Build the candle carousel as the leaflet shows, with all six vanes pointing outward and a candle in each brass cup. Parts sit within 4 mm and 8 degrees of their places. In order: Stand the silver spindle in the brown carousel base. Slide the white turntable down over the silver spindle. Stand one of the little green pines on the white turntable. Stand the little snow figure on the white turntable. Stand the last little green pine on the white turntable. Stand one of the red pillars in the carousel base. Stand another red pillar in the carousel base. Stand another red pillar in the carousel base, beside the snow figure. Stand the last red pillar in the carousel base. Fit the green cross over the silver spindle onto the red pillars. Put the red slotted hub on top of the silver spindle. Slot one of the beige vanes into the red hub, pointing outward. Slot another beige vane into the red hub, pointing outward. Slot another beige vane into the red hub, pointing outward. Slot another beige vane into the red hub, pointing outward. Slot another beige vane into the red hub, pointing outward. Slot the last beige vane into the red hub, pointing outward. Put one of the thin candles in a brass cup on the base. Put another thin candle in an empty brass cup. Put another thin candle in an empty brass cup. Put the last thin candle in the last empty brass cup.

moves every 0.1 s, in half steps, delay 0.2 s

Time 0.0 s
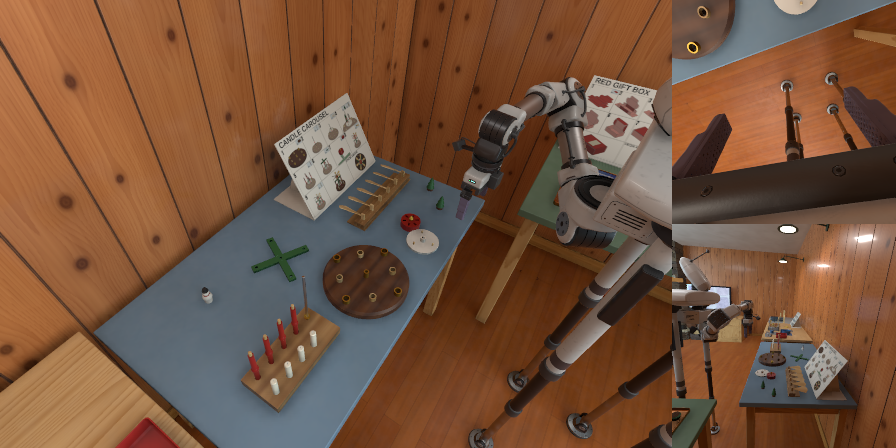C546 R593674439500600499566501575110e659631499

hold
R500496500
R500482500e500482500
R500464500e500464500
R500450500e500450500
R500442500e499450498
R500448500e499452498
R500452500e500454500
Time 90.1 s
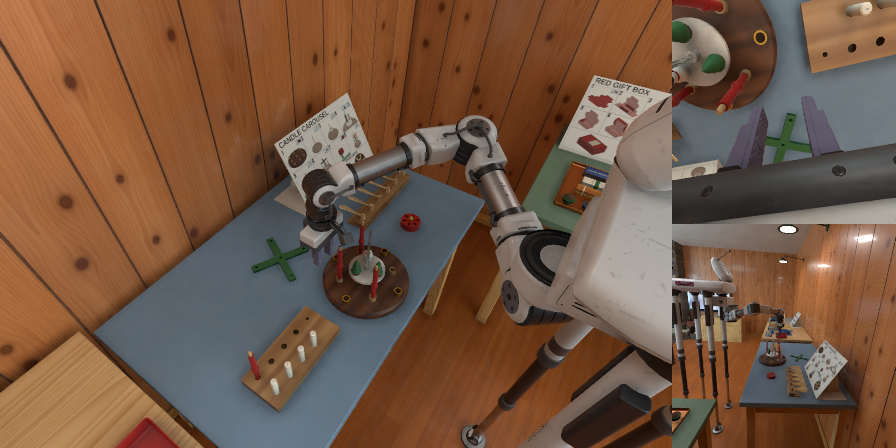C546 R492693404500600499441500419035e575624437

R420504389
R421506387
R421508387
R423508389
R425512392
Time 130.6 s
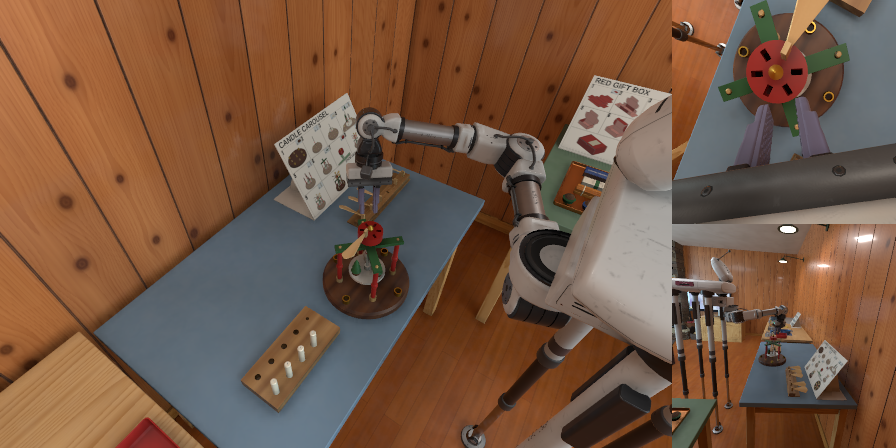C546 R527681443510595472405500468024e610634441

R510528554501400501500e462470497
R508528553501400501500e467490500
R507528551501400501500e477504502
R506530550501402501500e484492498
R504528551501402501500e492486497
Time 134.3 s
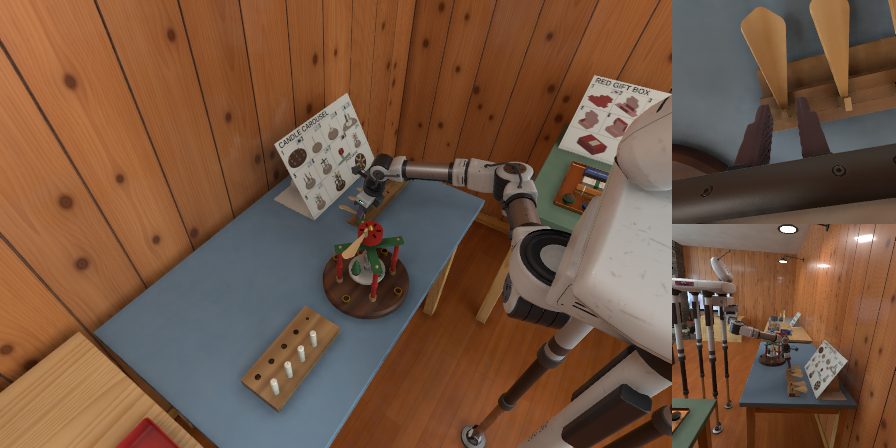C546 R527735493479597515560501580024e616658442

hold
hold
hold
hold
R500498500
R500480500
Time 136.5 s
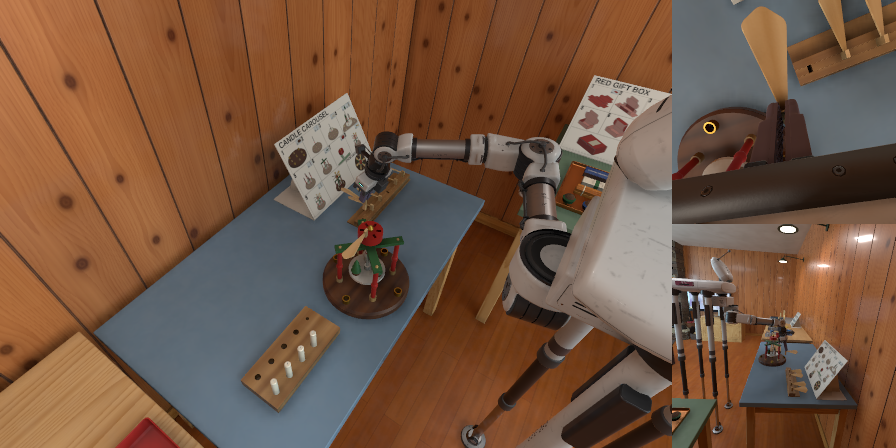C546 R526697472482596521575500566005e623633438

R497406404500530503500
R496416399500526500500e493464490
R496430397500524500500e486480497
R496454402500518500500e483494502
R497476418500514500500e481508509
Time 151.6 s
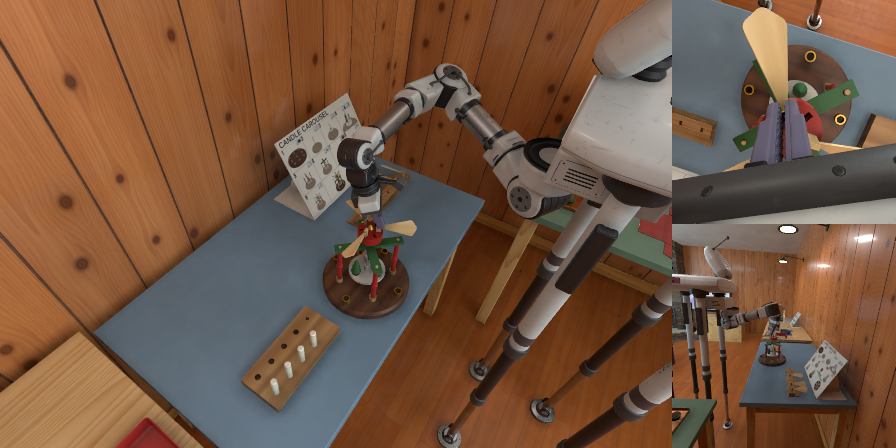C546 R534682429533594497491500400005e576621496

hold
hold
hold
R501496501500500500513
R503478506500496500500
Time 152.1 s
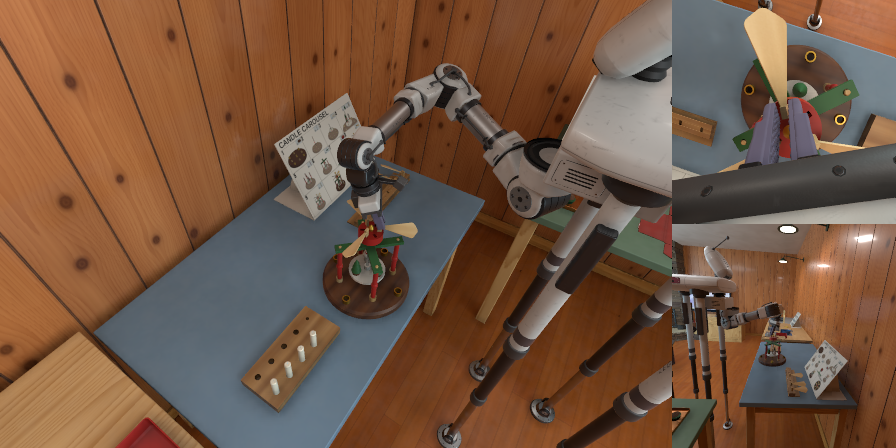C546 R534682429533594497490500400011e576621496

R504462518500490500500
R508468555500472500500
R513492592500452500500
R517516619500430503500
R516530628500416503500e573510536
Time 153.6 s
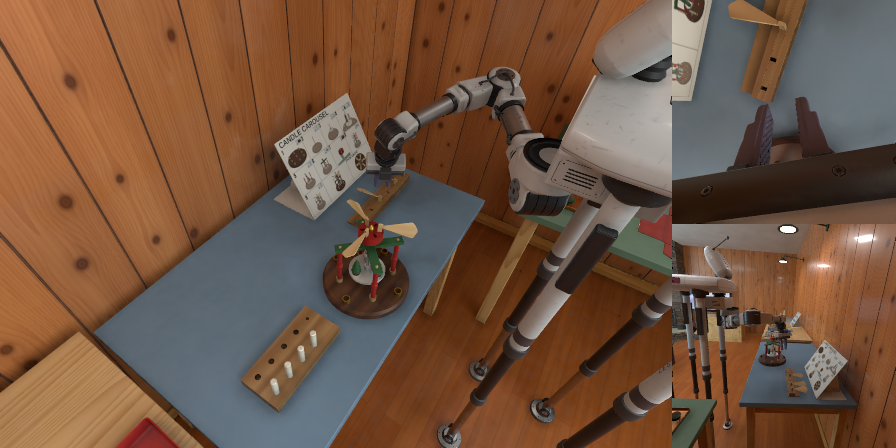C546 R541700492497596527599501510024e624632512

R509576588497412500500
R509578582500420500500
R508574570500438500500
R507566551500454500500e527542496
R504554527500474500500e513536499
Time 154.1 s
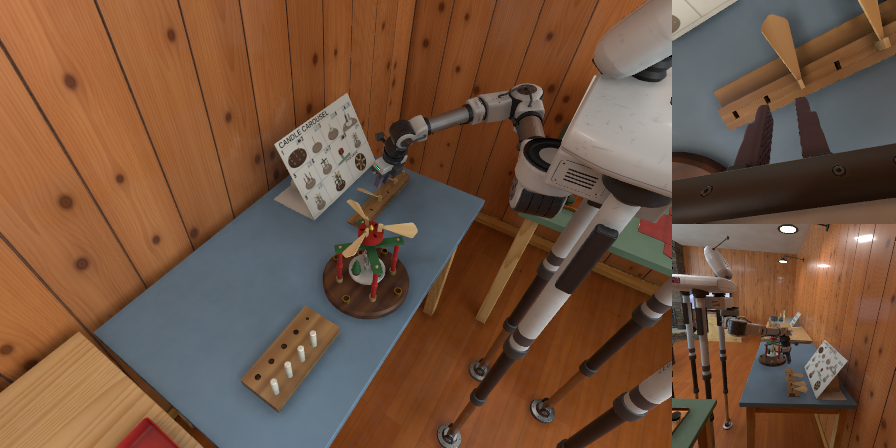C546 R543719513481597517569501572024e642643511

R501540513500486500500e503528500
R500522503
hold
hold
hold
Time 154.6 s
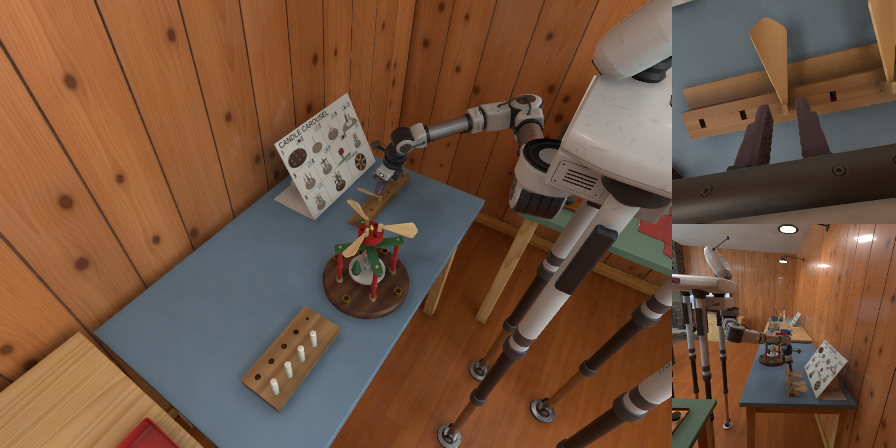C546 R543727517479597514559501581024e643649511

hold
R499516499
R499532499
R500540497
R500532500
R500518500
R500506500
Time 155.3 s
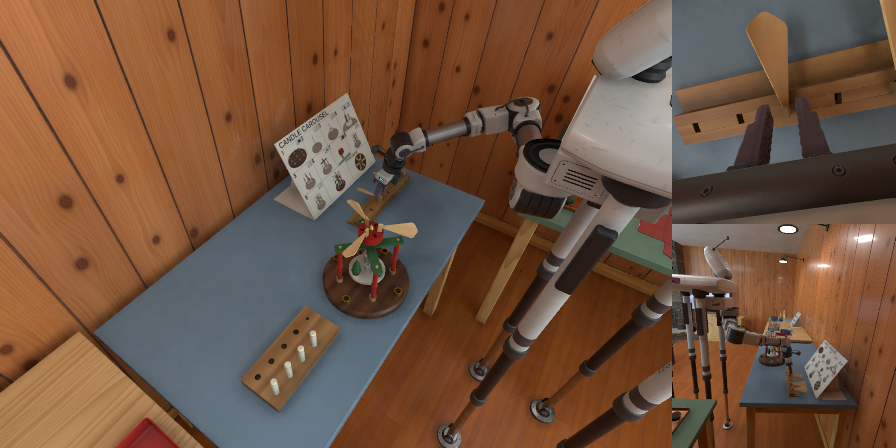C546 R543733517479597514559501581024e642652511

hold
R500500500500500500476
hold
hold
hold
hold
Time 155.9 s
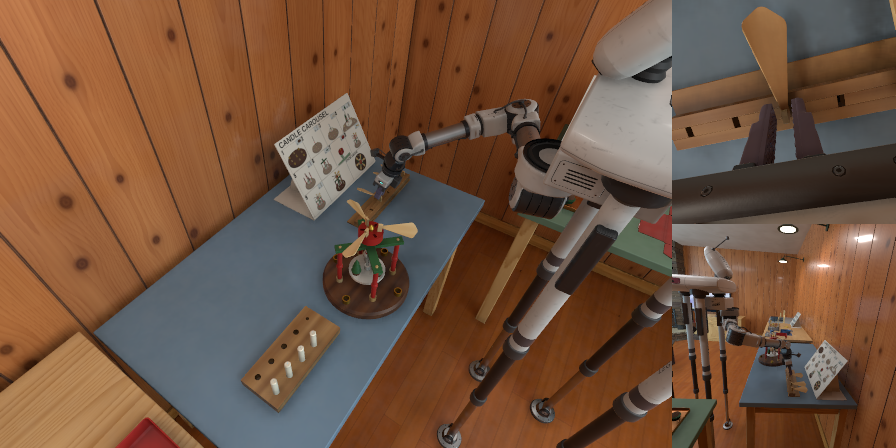C546 R543735517479597514559501581006e642653511

hold
R500496500
R500480500
R500460500
R500450500
R500454500
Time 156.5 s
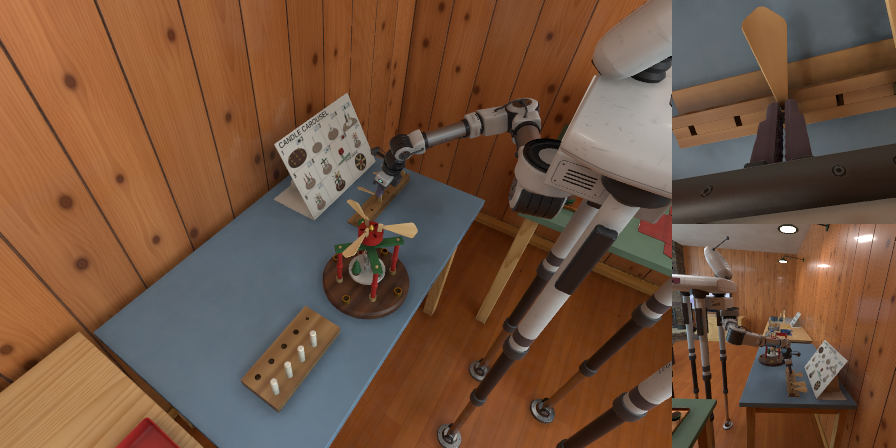C546 R543731517479597514559501581005e643650511

R499472501
hold
hold
hold
R495480480500498500500
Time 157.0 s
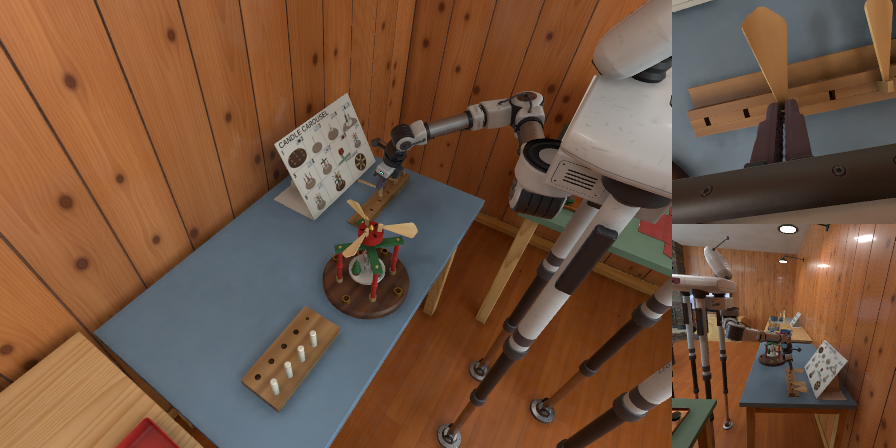C546 R543725517479597514559501581005e643647511

R490458460500496500500
R482434434501492499500e486468502
R478424419501488499500
R473414404500484500500
R473412399500482500500
R472410395500480500500
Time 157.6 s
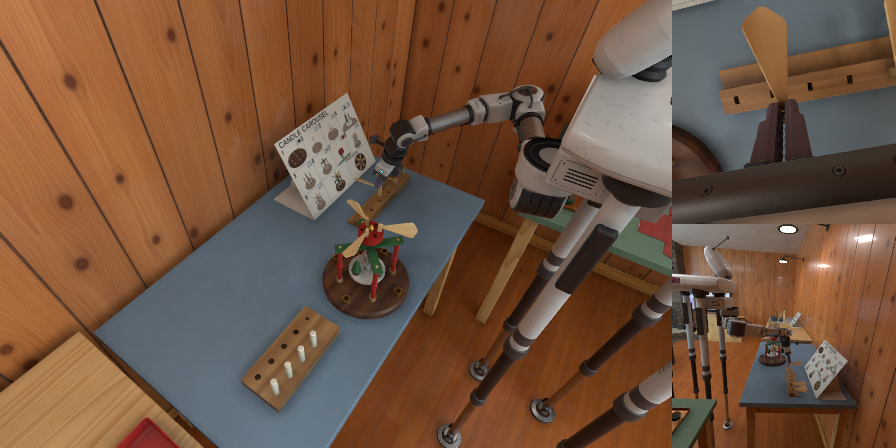C546 R539709501478597513552500585005e639638511

R470410393500478500500
R470412393500476500500
R470414393500476500500
R469418392500476500500
R469418389497476500500
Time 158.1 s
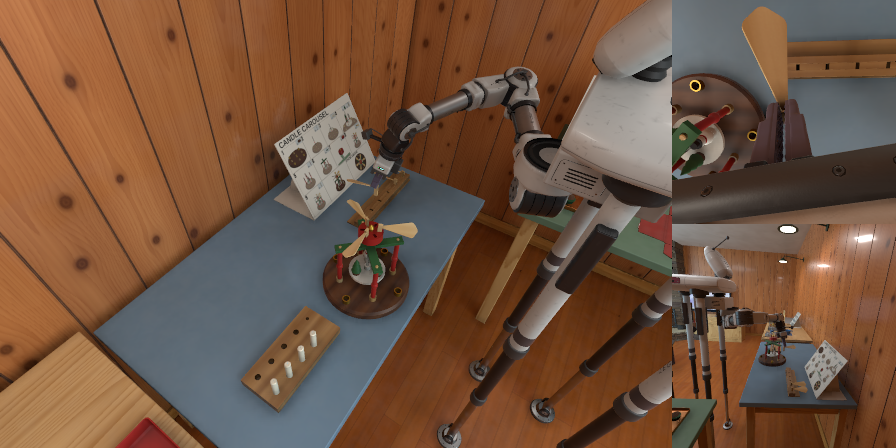C546 R532689477476596510537500593005e626625510

R469422386499478499500
R468428385500480500500e399486483
R466442380500482500500e389494479
R466462383499484501500e385508474
R474500406500486500500e399522477
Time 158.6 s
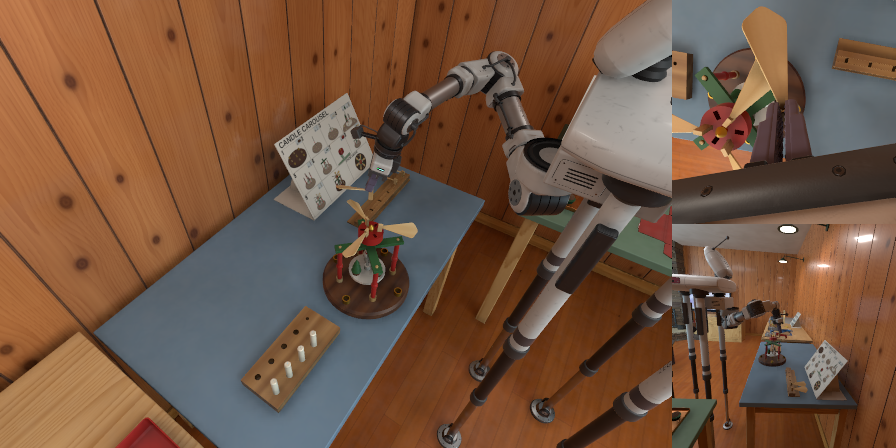C546 R525669448474597505519500598005e602618506

R482536434499490501500e428532485
R491554467500494500500e463528496
R496546487
R500526497
hold
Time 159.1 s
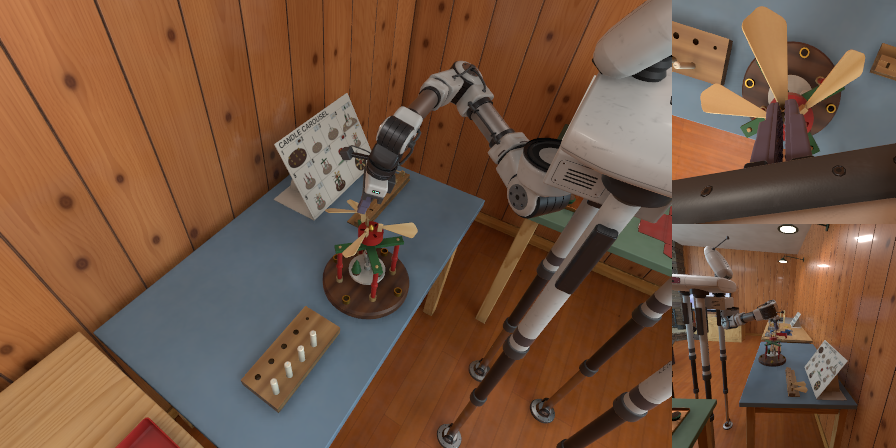C546 R520673431474597503510500599005e586623502

hold
hold
hold
R503506500498500504500
R504512499498498507500
R503514500498498507500
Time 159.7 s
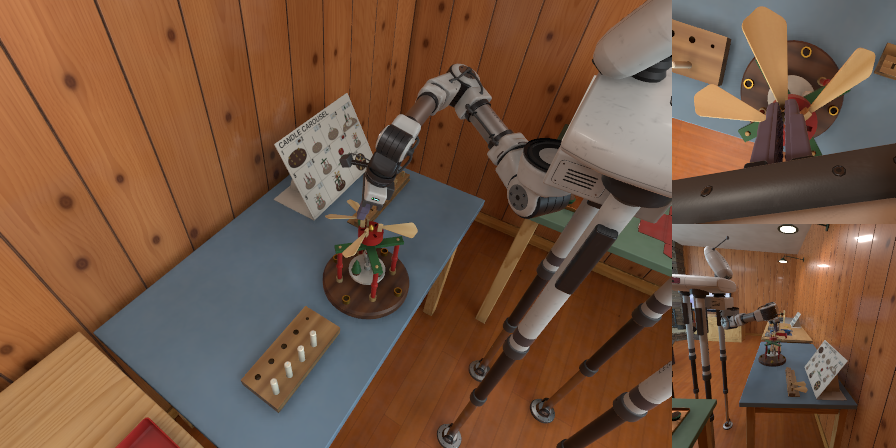C546 R520676431473596503510500599005e587624503

R500514500
R499516501
R500520500
R500522500
R500522500
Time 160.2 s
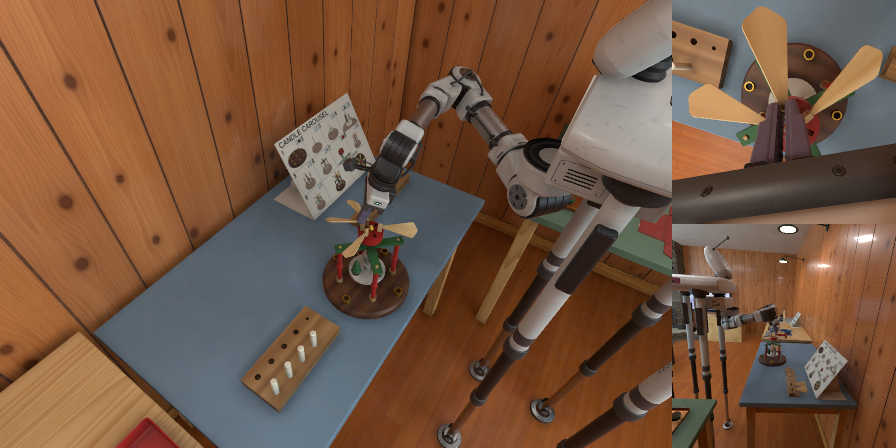C546 R520680431470595502509501600005e588626504

hold
hold
R500500500
hold
hold
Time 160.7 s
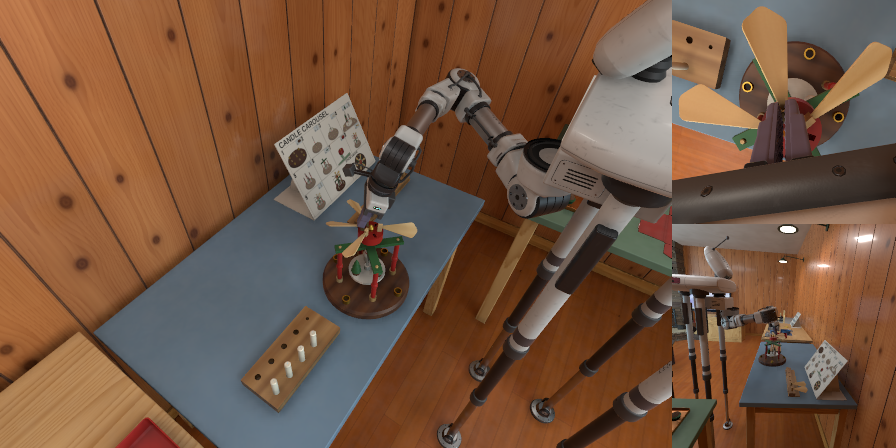C546 R520683431470595502509501600005e588627504

hold
hold
R500500500500502500515
R500500500500502500506
hold
hold
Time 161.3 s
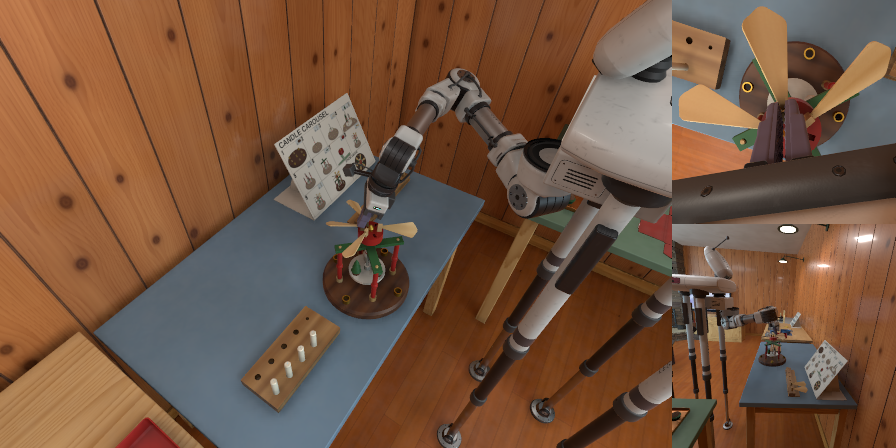C546 R520683431470595502510501599005e588627504

R501494501500500500505
R504474507
R509460524500502500500
R521468560500504500500
R533492596500508500500
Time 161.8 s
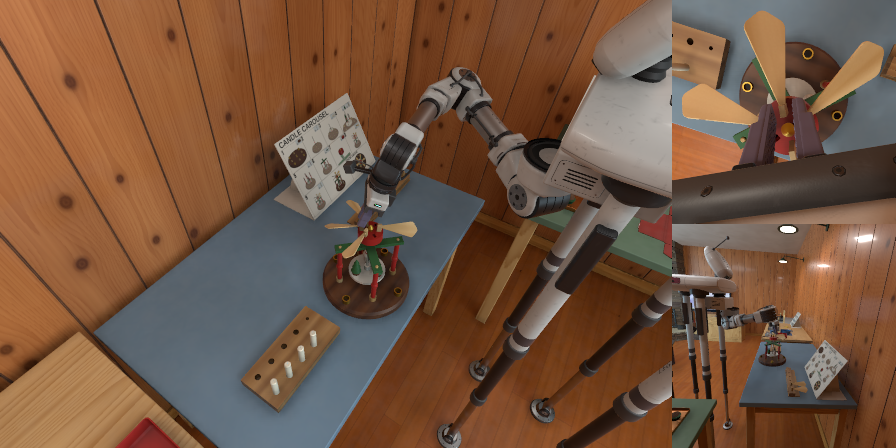C546 R521678432470595502511501599024e590626505

R542512617500512500500
R545522623500514497500
R545528623500516497500
R543534621500516497500
R543540621501518499500
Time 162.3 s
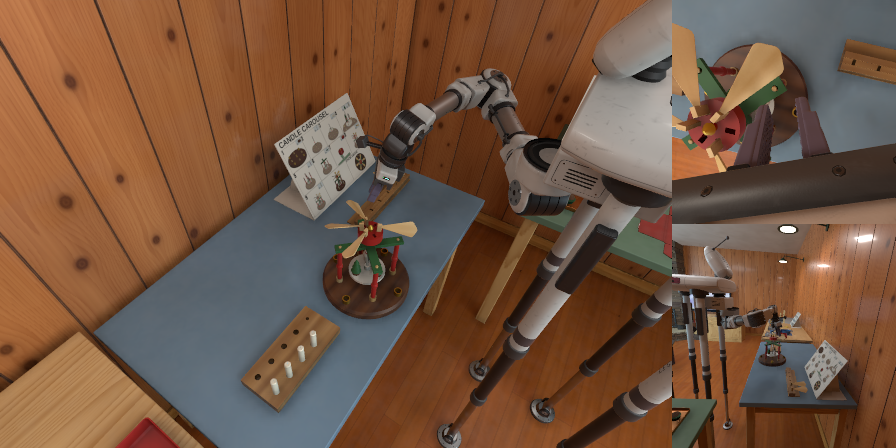C546 R532681463472596505522501598024e618633512

R545544620501520499500
R543546619500520497500e592544493
R542548617500520497500
R542552617500520497500
R544554616501520499500
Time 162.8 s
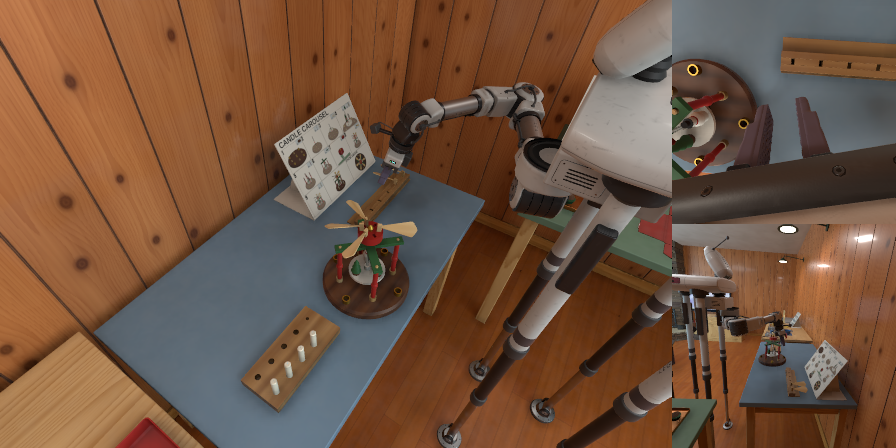C546 R541691490474596509536501593024e642643511

R542556614500518500500
R541560613500518500500
R539564611500518497500
R538566607500516497500e523538489
R535568601501514499500
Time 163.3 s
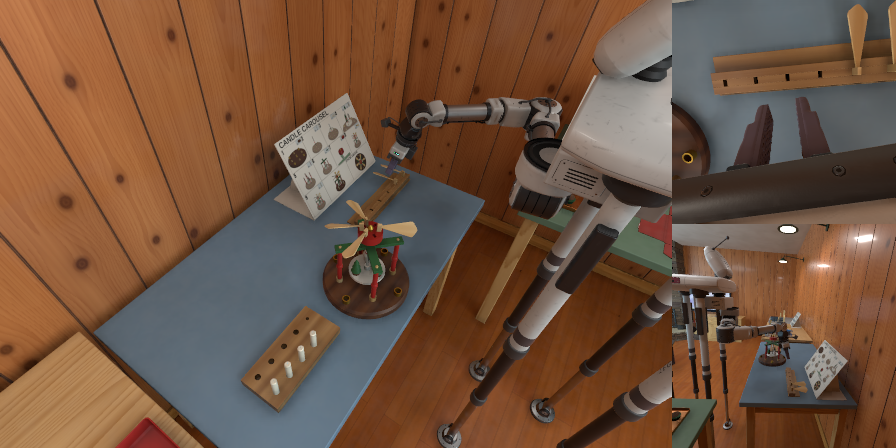C546 R553708521477597513552501586024e656651507

R534568591500512500500
R529564574500510500500
R521558554501508499500
R509548530
R503536511
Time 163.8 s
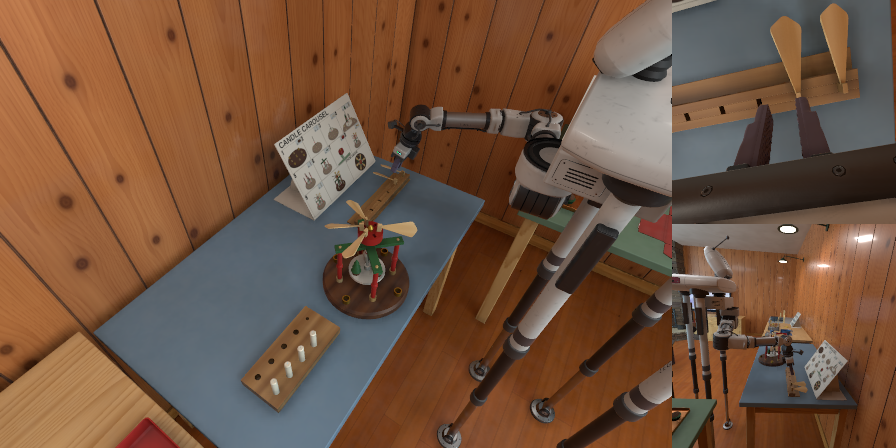C546 R560724540479597514559501581024e658659505

R500518503
hold
hold
R500500500
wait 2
R500516500
R499534499
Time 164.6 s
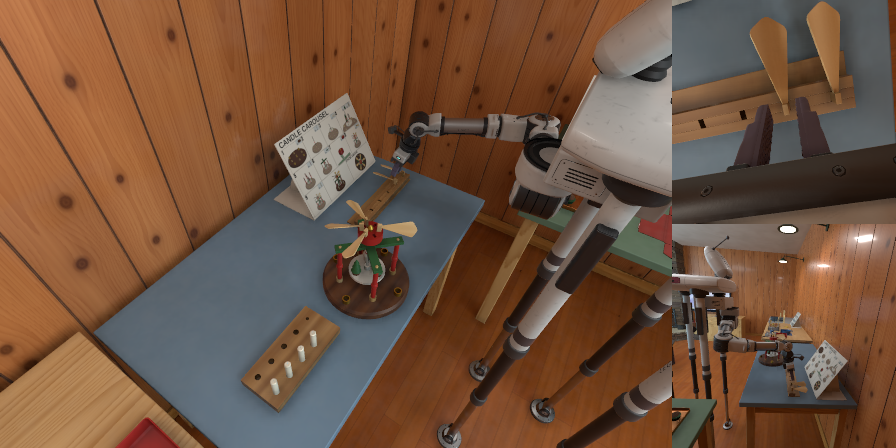C546 R560727541479597515559500581024e658661505

R499540499
R499532499
R500518500
hold
hold
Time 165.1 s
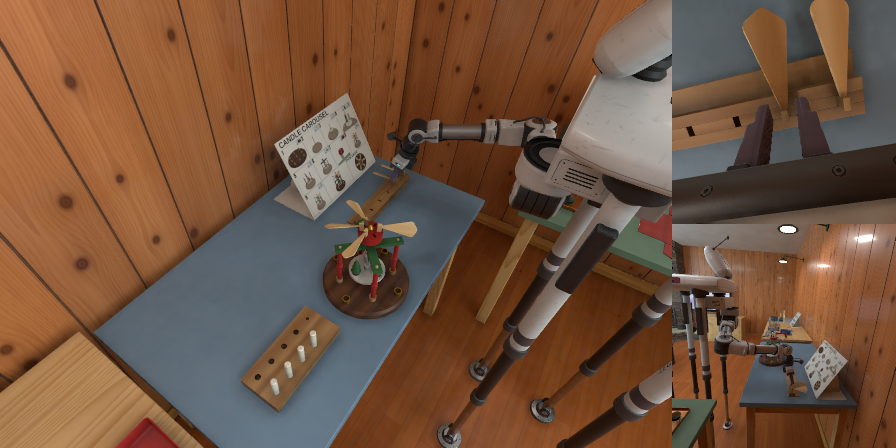C546 R560735541479597515559500581024e657665505

R500500500499500501476
hold
hold
hold
hold
hold
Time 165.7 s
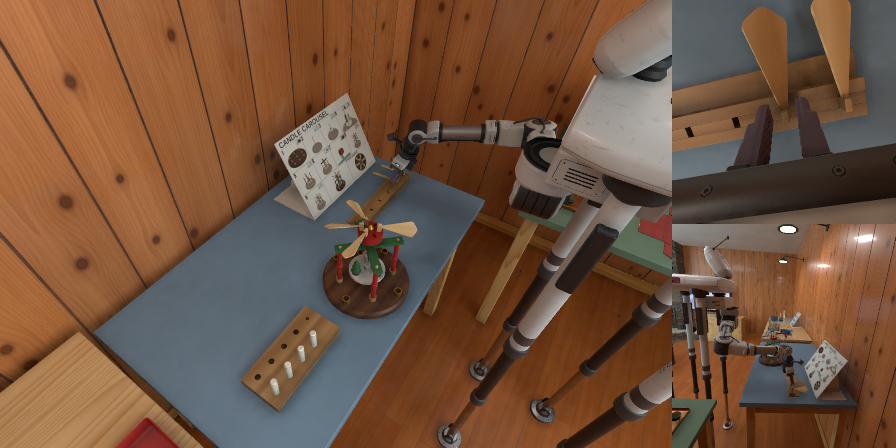C546 R560735541479597514559501581013e657665505

hold
hold
R500496500
R500478500e503496500
R500458500
R500450500
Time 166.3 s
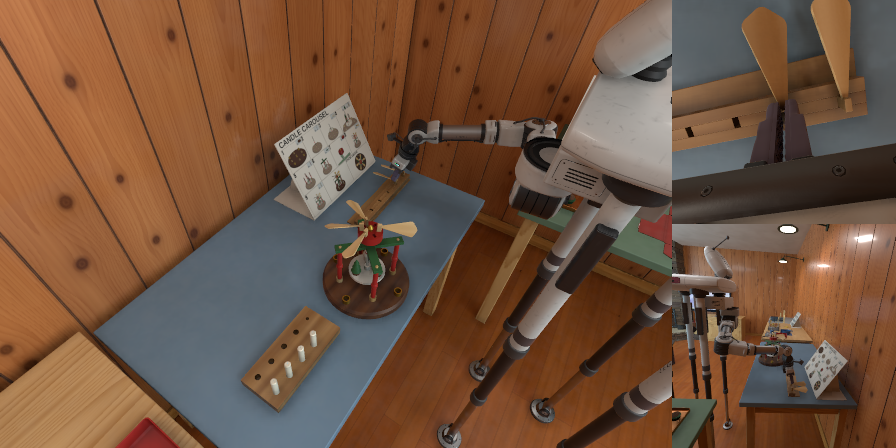C546 R560734541479597514559501581005e657665505

R499454501
R499472501
hold
hold
hold
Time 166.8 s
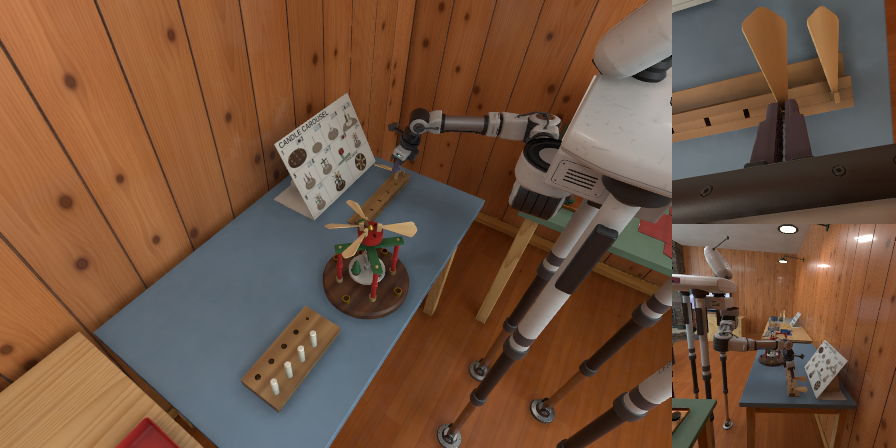C546 R560725541479597514559501581005e658660505

R495486480500506500500
R487470457500512500500
R478454427503522500500
R474448409500530500500e486482508
R470442396500540500500
R468440390499546501500
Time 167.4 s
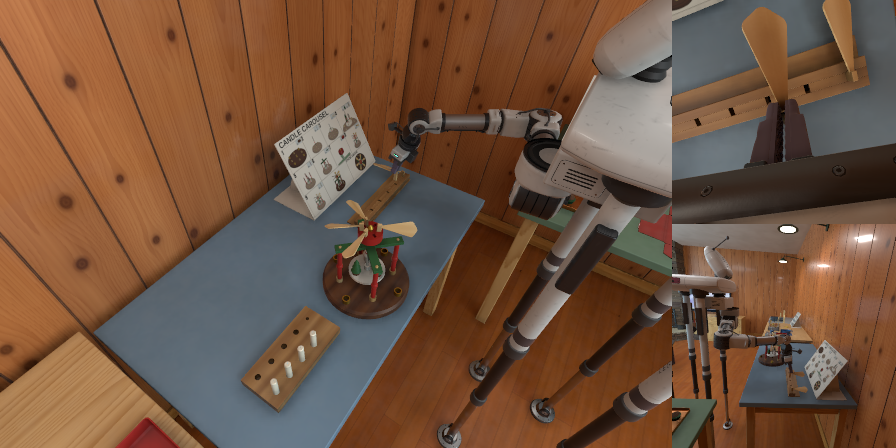C546 R556715526481597518572501569005e657656506

R468440387501552501500
R469440386501556501500
R469438386500558500500
R469440386500560500500
R468440385500562500500e379424512
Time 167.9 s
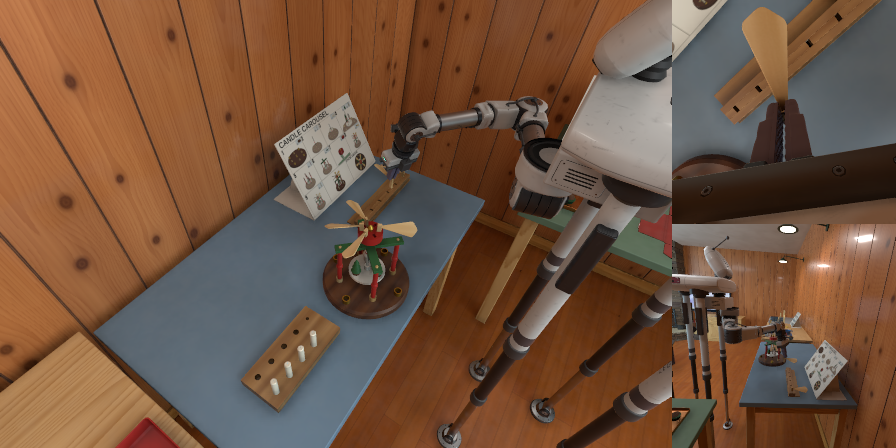C546 R548700498491596526595501530005e641648511

R469442383500562500500e374386495
R469440383501562499500e370388482
R469442383500560500500e371418471
R468442382500558500500e372442464
R468444382500554500500e378448456
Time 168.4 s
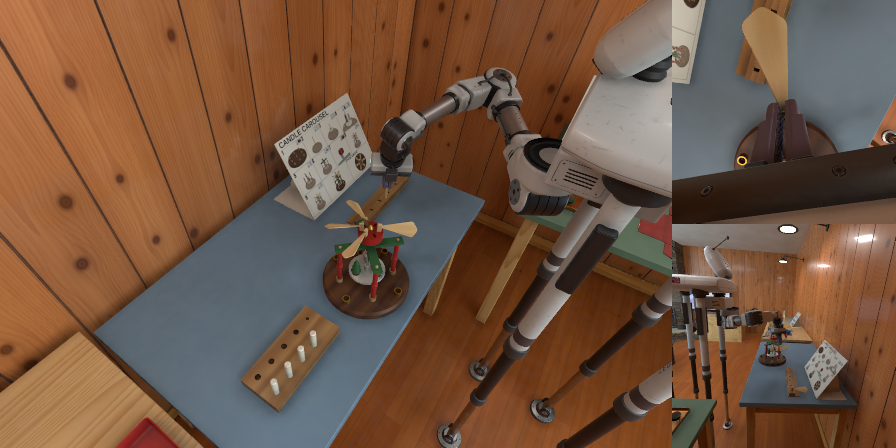C546 R540685468506596528598501478005e609627510

R468446382501548499500e384450447
R471452387501542499500e397456443
R473462402500532500500
R478474419500524500500e429490457
R486496447500514500500e450508476
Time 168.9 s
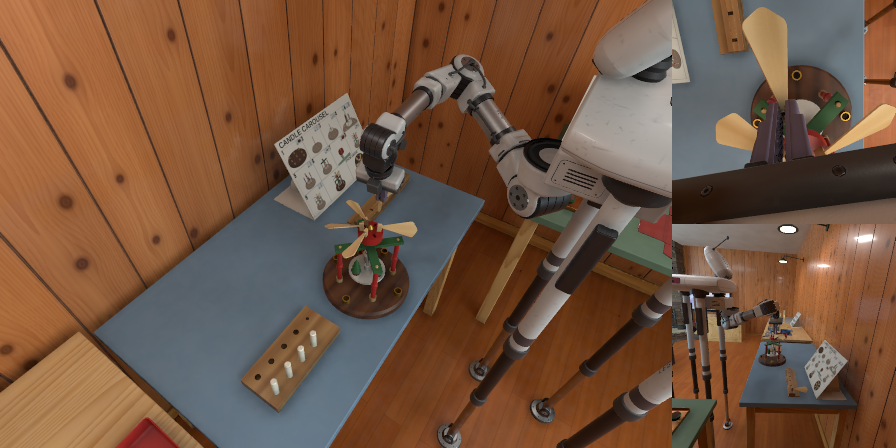C546 R533674441516595525584500445005e582615497

R491516473
R496518493500502500500
hold
hold
R500500500
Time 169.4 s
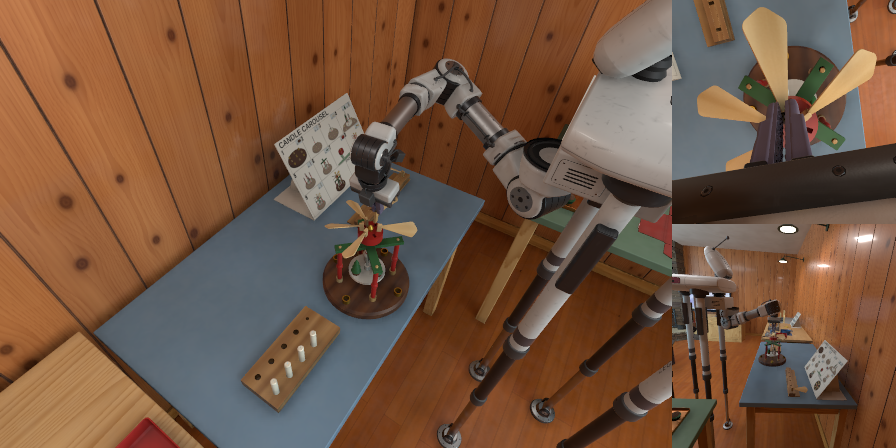C546 R531675436518595524581500441005e575617494

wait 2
R499508499
R499514499
R499518499
R499516501
R500516500
R500518500
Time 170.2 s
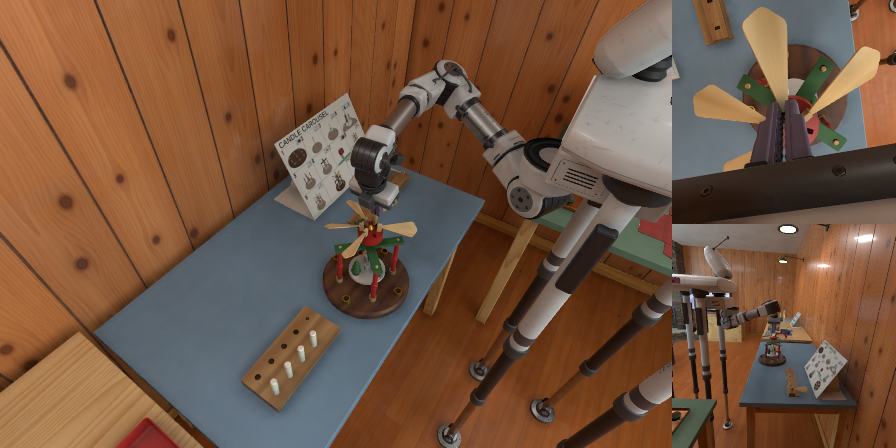C546 R531678436518595524581500442005e574618494

R500520500
R500520500
R500512500
hold
R500500500
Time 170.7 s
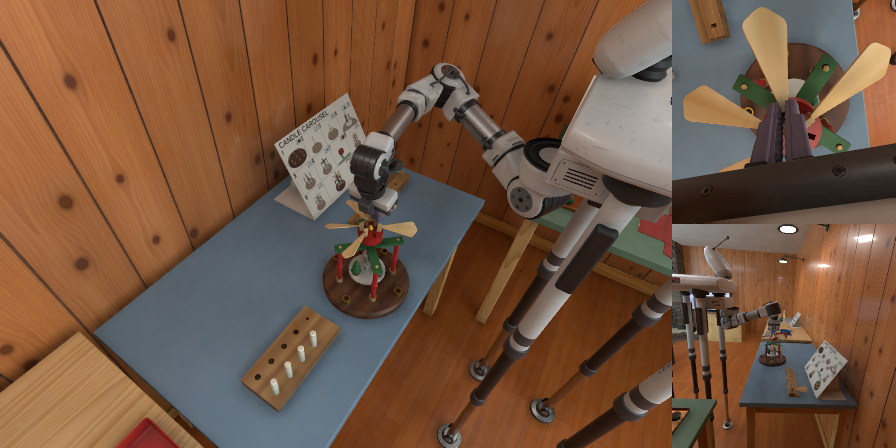C546 R531683436518595524581500441005e573620494

hold
hold
hold
R500500500500500500514
R500500500500500500506
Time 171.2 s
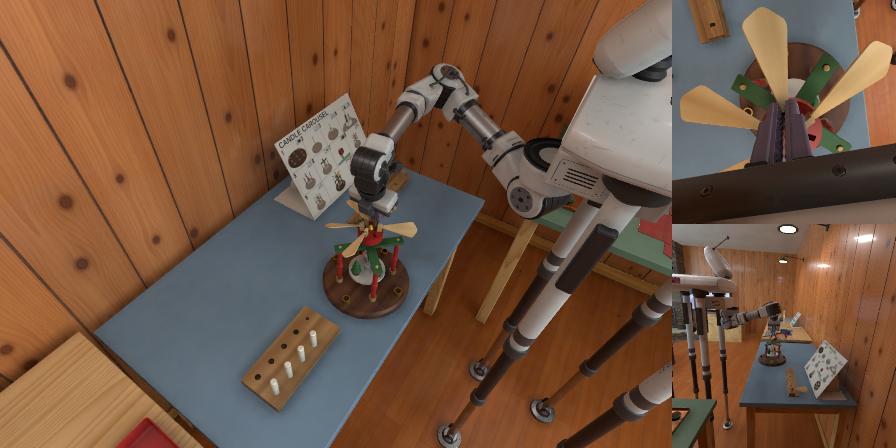C546 R531683436518595524581500441005e573620494

hold
hold
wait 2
R500488503500500500513
R500468511499498501500
R500460538499492501500
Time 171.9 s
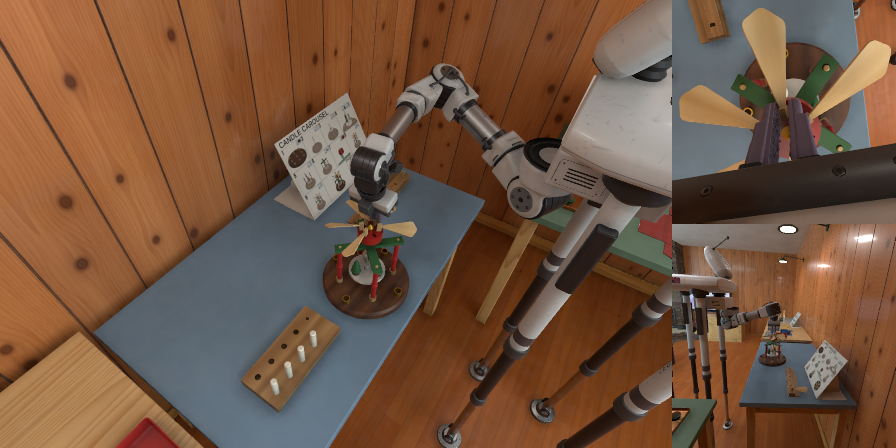C546 R531682436518595524581500442011e573620494

R502470575500484500500
R506488608500476500500
R509500623500468500500
R515510629500462500500e609508545
R521516629500458500500e615500534
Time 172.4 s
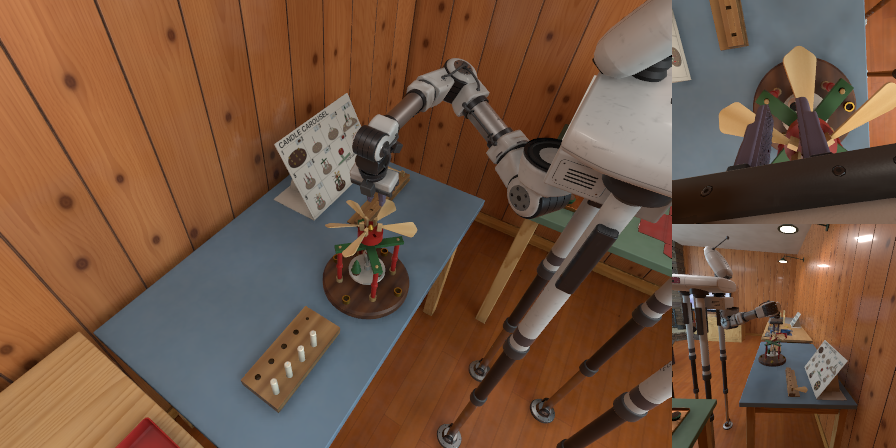C546 R532676452514596525588500452024e589620503

R523522627500456500500e614512530
R525528625499454501500
R528536622499450501500
R532540621500448500500
R535542616500448500500
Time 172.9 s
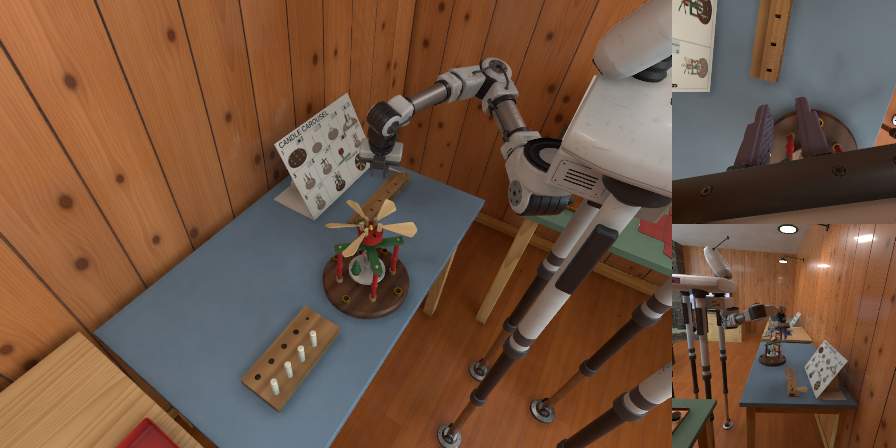C546 R538683487501596527600501492024e618626510

R537546614499448499500
R539550611499446499500
R542554609500448500500
R544558604500448500500
R547562602500450500500
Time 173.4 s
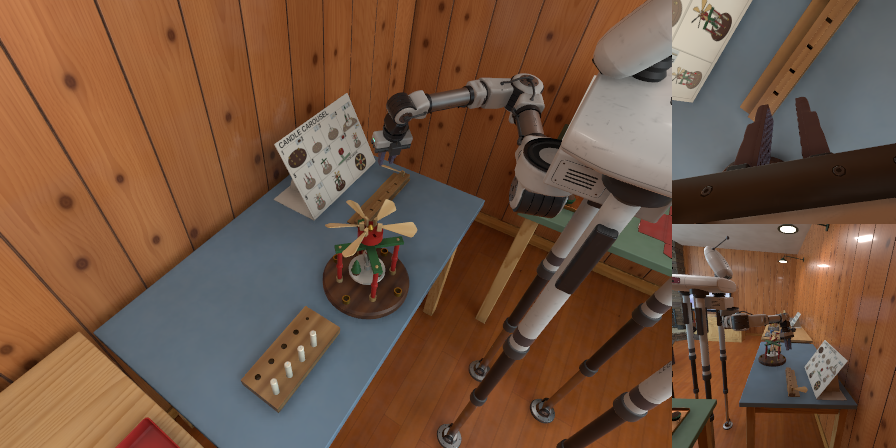C546 R547694515489596524593501536024e643637510

R548564598500452500500e563550482
R551568595500456500500e550552483
R553570591500460497500
R551570583501466499500
R548568571501472499500
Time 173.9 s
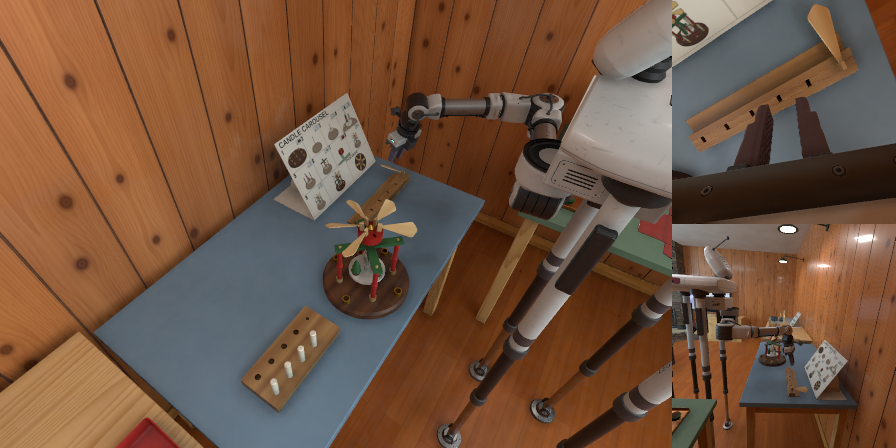C546 R560711540481597518572501569024e658650506

R542562556500478500500
R529552539500486500500
R515544522500492500500
R506530506
R500514500
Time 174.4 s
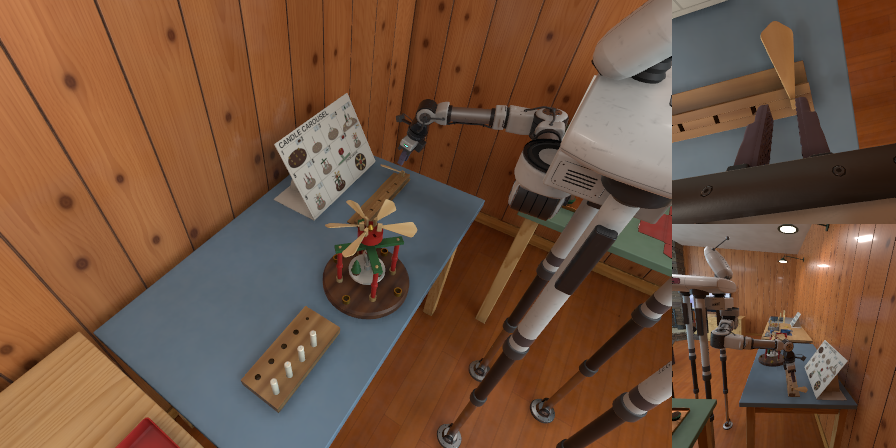C546 R568726553479597514559501580024e661657504

R500502500
hold
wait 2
R500516500
R500532500e496524498
R499540499
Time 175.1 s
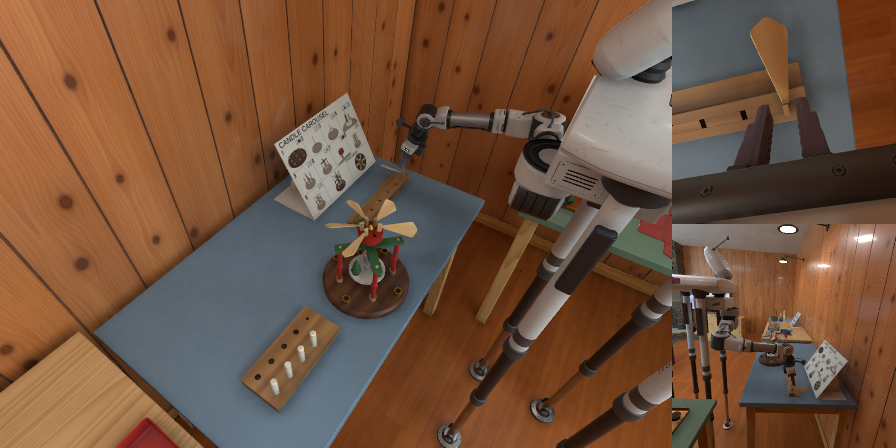C546 R569727553479597514559501581024e661659504

R499534499
R501520499
hold
R500500500
R500500500500500500476
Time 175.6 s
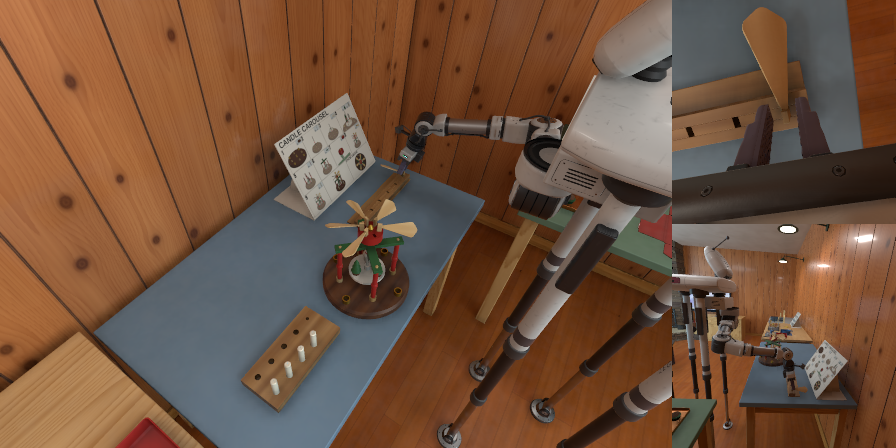C546 R569735552479597514559501581024e660663504

hold
R500500500
hold
hold
hold
R500496500
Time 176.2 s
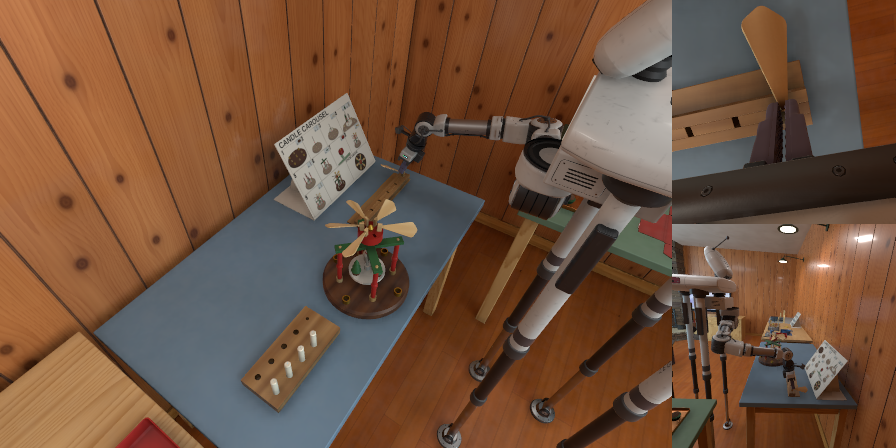C546 R569735552479597514559501581005e660663504

R500478500
R499458501
R499450501
R499456501
R500472500
hold
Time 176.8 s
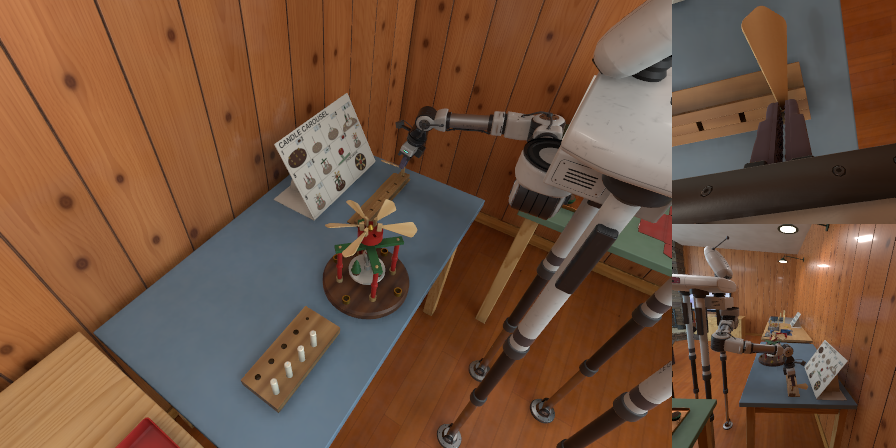C546 R568726552479597514559501581005e661658504

hold
hold
R496480487500510500500
R491458470500522500500
R483436444500538500500
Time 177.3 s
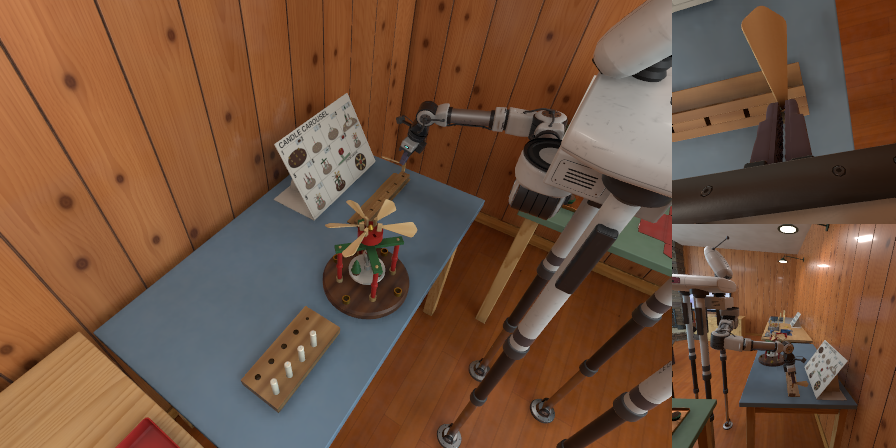C546 R568724552479597515561501579005e661657504

R477430426500552500500e496462507
R471426409500568500500
R470426399500578500500
R470426393500588500500
R470430393500594500500
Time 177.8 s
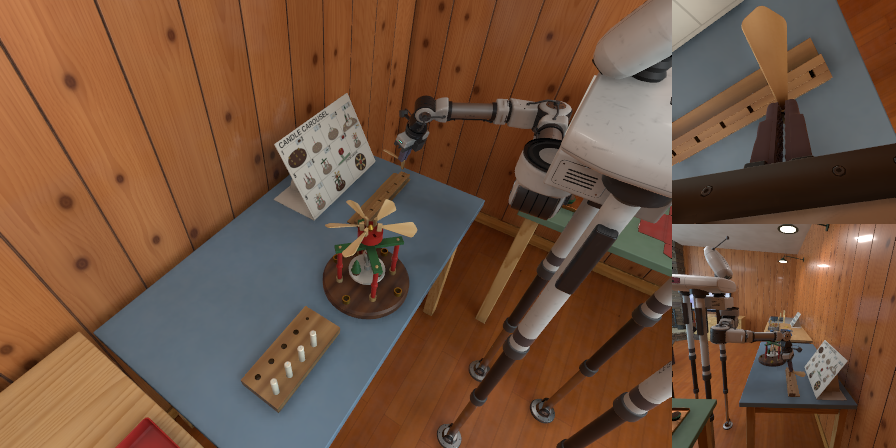C546 R563706533488597523591501542005e658646506

R470434393500598500500
R472438395500600500500
R473440396500600500500e406424509
R473444396500600500500e407418500
R473444393500600500500
